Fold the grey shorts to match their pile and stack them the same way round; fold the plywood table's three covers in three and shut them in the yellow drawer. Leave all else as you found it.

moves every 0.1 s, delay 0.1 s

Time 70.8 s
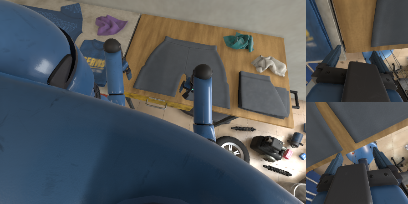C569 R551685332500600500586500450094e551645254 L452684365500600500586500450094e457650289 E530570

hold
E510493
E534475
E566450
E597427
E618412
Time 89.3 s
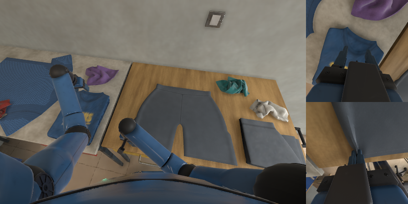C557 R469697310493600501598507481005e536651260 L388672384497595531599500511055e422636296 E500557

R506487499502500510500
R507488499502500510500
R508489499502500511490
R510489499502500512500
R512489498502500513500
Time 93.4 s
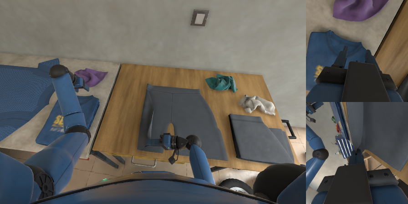C557 R489684305408538510537593496004e559650222 L389672385497595531599500511055e424636297 E500557

R478500497500496500500 B501486483
R476499496500496500500 B500485482
R474499496500497500500 B500485481
R475499495500496500500 B501484481
R475499495500496501500 B501484481
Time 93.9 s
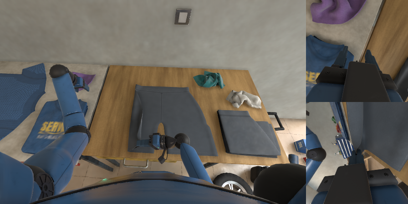C557 R476684304408538505538593498004e561651227 L389672385497595531599500511055e422636296 E500557

R474500496500496501500 B501484481
R475500495500496500500 B501484480
R474499494500496500500 B501484480
R475499493500496500500 B500484481
R476499493500496500500 B500484481
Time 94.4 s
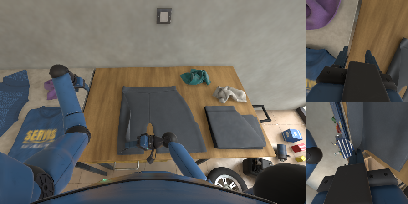C557 R462684301407538497537593501004e560653236 L389672385497595531599500511055e422636296 E500557

R476500493500496500500 B501484481
R477500493500497501500 B501485482
R478499494500497501500 B501486483
R479499494500497500500 B501487484
R480499493500497500500 B501488485
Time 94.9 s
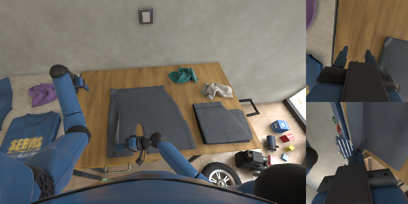C557 R447684297408537491537593504004e556654244 L388672385497595531599500511055e423636297 E500557

R482499493500497500500 B500489486
R485500494500497500500 B500489487
R486500495500497500500 B501490488
R488500495 B501492490
R489499496500499500500 B500493492
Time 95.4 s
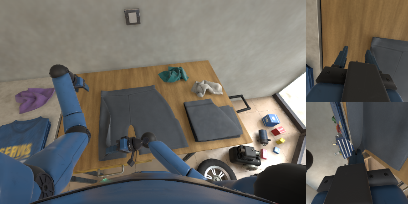C557 R438684294408538486537593505004e551654249 L388671385497595531599500511055e422636297 E500557

R490499496500498500500 B500494493
R493500496 B500496494
R496500498 B500497496
hold
R499499500
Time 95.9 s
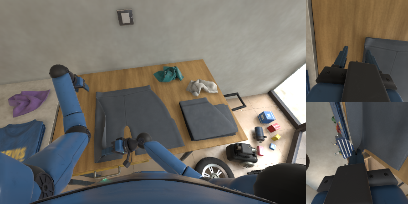C557 R434684292409538484537593506004e549654251 L388672385497595531599500511055e422636296 E500557

hold
hold
hold
hold
L503502502
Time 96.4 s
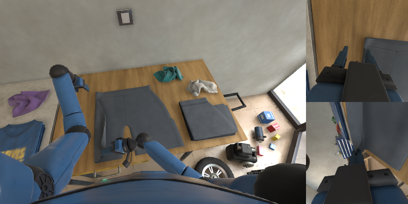C557 R434684292409538484537593506004e549654251 L389672385497595531599500511055e422636296 E500557

L506505504499499500500
L510509507499498500500
L514513510499498500500
L516517511498498500500
L517518512498497500500
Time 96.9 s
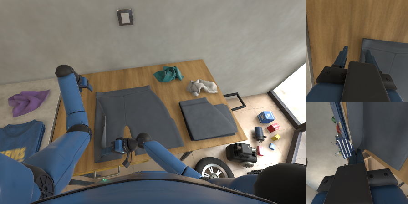C557 R434684292409538484537593506004e549654251 L394677388496596529599500514055e425635299 E500557

L517519512498497500500
L516519511499498500500
L512518509499498500500
L508516507
L505514505
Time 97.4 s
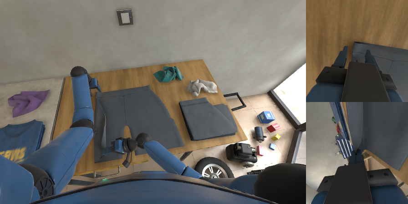C557 R434684292409538484537593506004e548654251 L402688394495597525598500518055e428632303 E500557

L503514502
L501513502
L501513501
L501511501
L500509501
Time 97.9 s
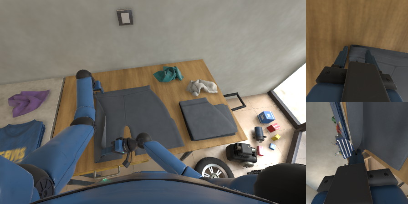C557 R434684292409538484537593506004e549654251 L403695396495597525598500518055e428631304 E500557

L500507501
L500506500
L500505499
L500503499
L500503499
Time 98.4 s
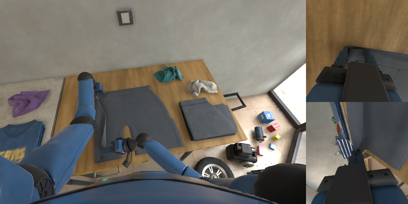C557 R434684292409538484537593506004e549654251 L403699396495597526598500518055e428631305 E500557

hold
hold
L500503499499500500494
hold
hold
hold
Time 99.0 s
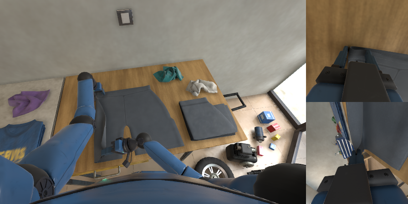C557 R434684292409538484537593506004e548654251 L403699396496597525598499518050e427630306 E500557

hold
hold
L500503499500500501490
L501503500500500501490
L502503500500500500497
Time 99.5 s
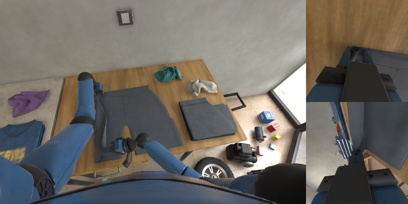C557 R434683292409538484537593506004e548654251 L403699397495597526598500518039e427630306 E500557

L503503500
L503503500499500501490
L503503499499500501490
L503503499500500500493
L503503500
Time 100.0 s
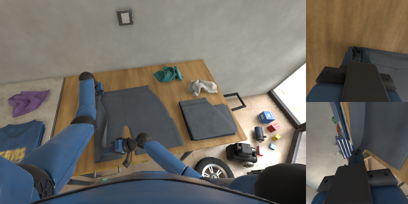C557 R434684292409538484537593506004e548654251 L404699397495597526598500518024e428631306 E500557

L502503500500500500495
L503502500
L503502500499500501494
L504503500
L503502500500500500494
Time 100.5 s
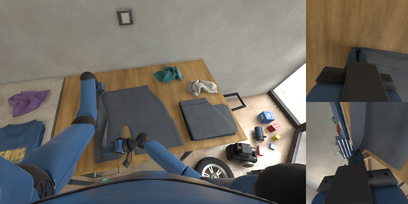C557 R434684292409538484537593506004e548654251 L406699397495597525598500518013e429631306 E500557

L503502500500500500494
L503503500
L504502500
hold
hold
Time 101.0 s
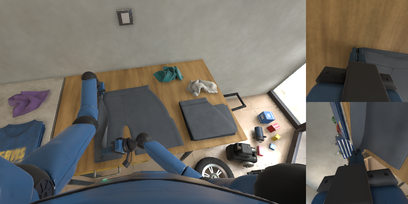C557 R434684292409538484537593506004e549654251 L408699397495597525598500518007e430631306 E500557

hold
hold
R501498500 L501501500
R503497501 L502499500
R507495501501501499500 L503496500501500501500
R509492501 L504493500501500502500
